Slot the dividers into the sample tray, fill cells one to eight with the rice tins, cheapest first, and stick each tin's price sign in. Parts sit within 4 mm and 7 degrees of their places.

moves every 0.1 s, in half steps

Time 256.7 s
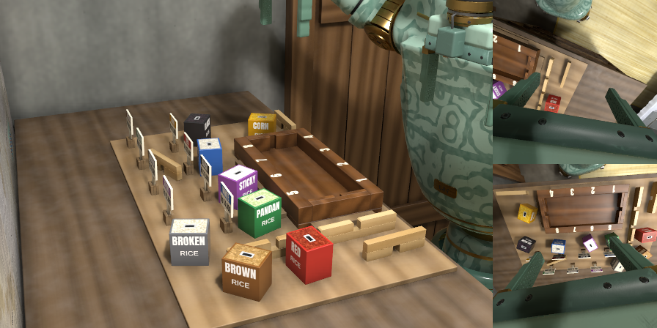C525 R516561520501600500549500413110e521524587 L577577455500600500550500413110e636527407

R504502498 L503502500
L504502498 B501501498
B505502493
B511503485
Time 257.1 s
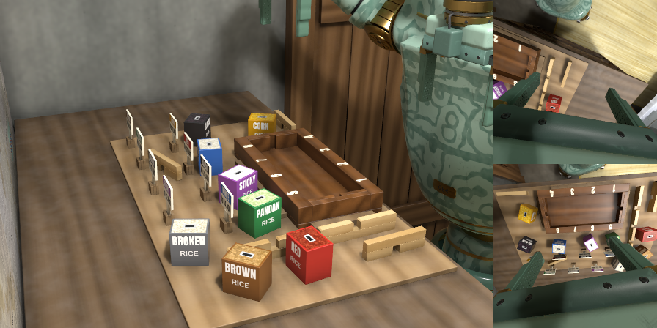C525 R516561520501600500548500412110e520524587 L575577455500600500549500413110e634527406

R501502498 B515505479
B518507474
B520507472
B521507471
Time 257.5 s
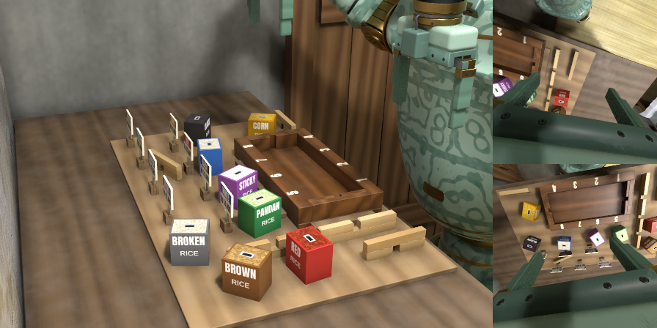C525 R509561523501600500541500409110e519524590 L563577453501600500542500409110e620527401

B519507473
B516506477
B512504483
B508502489
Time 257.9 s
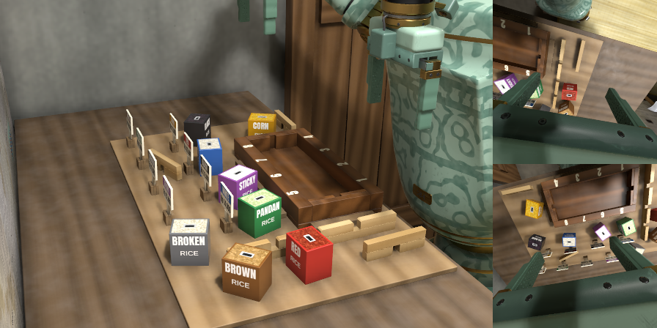C525 R504561526501600500536500407110e518524592 L554577453501600500537500407110e606527397

hold
hold
hold
hold
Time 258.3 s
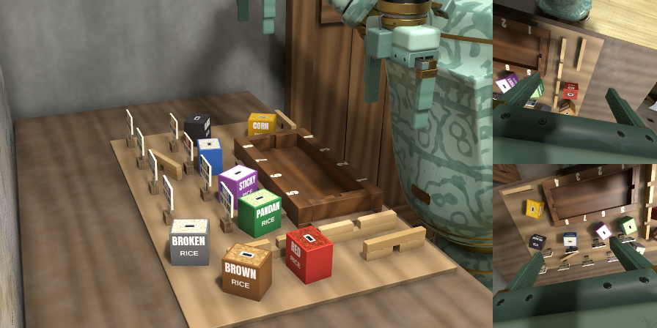C525 R503561527501600500535500406110e518524593 L553577453501600500536500407110e604527397

hold
R496510499500506500460 L494520500500500500460
R487520497500514500460 L487538502500500500460
R475530495500522500460 L475560505500500500460
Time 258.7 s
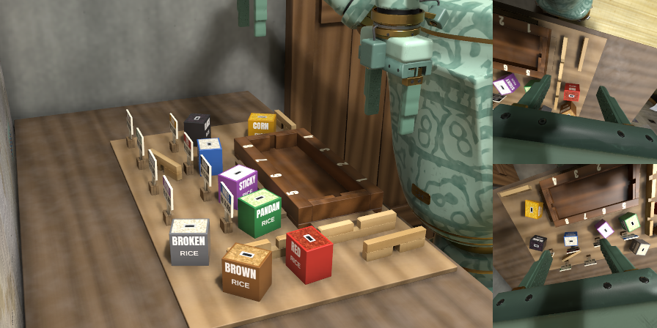C525 R501564526501600500529500404070e517525593 L551582454501600500536500407070e601528397

R468538494500528500460 L466576506502498501460
R463542495500534500460 L461588506502498501460
R460546495500536500483 L458592506500498503460
R457546495500536503500 L457596508500498503476
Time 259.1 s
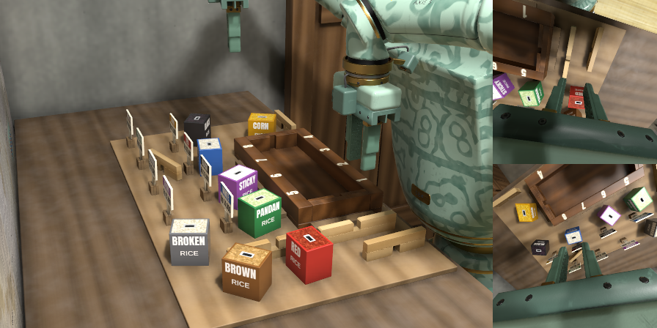C525 R493573526501600500505500400024e513530592 L542600456501600500538499407029e591536397

R460548495500536503500 L458596509
R460548495499536502500 L462590507
R460548495500536500500 L468582504
R460546495500536500500 L477568502
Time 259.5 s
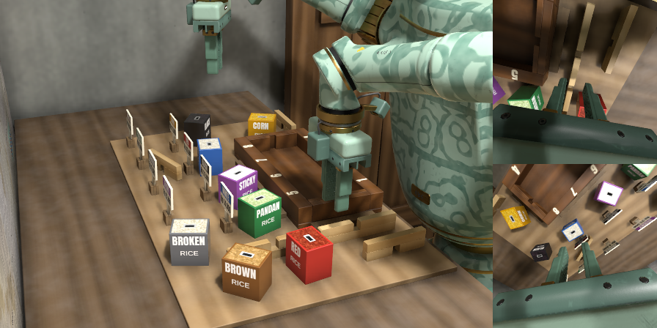C525 R483583525501600501479501402024e510536590 L534618457501600500538499408028e580546399

R460546492499536502500 L489552501
R460546495499536502500 L496528499
R460546495502536501500 L500510500
R460548495502536501500
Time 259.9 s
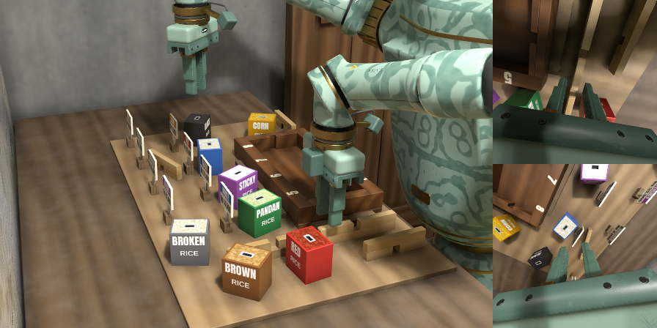C525 R474593524501600501454501411024e507542587 L533623458500600500538500408028e577550399

R458548494499536502500
R460546495499536502500
R460546495499536502500
R463548495500534500500
